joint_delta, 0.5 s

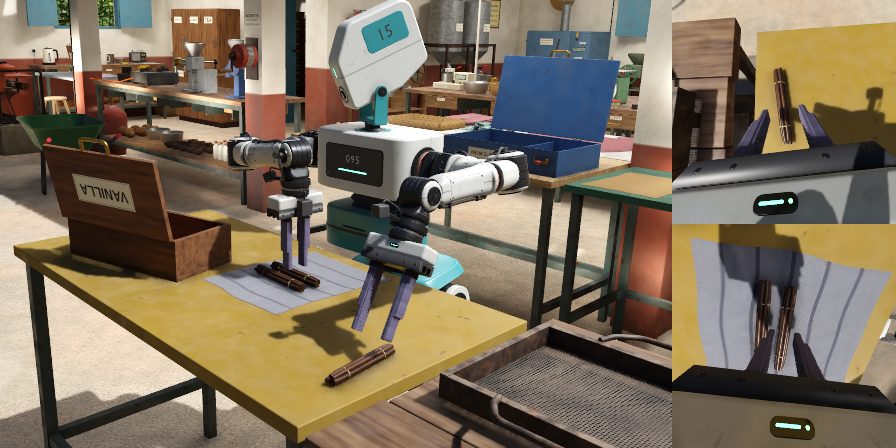R joints 95 -4 -82 72 93 -99 -7, 440 87 843, 0 0 -100, -100 10 0, 34. L joints 114 59 -118 66 -80 59 8, 643 500 866, 50 2 -87, 5 -100 0, 54. Torso joints 203. Base. Camera 1539 1243 1379, -70 -66 -27, -69 73 2

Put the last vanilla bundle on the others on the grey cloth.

R515485510430502484448541 L500500500500500500500500 B500500500
